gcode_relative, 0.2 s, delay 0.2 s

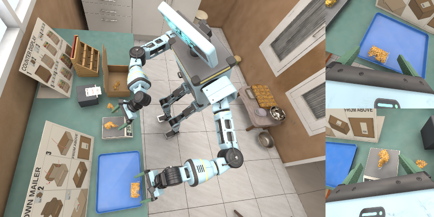R 622 132 120, 71 5 -70, 8 -100 1, 104. L 620 517 81, 71 -7 -70, -9 -100 0, 108. Base. Camera 674 515 987, -34 -37 -87, -90 40 18

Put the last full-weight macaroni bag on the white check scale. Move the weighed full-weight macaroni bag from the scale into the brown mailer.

T1 G91 G1 X16.8 Y-3.2 Z-21.5 A0.0 B0.0 C-0.6 S87.9
T2 G91 G1 X9.2 Y-1.4 Z-26.1
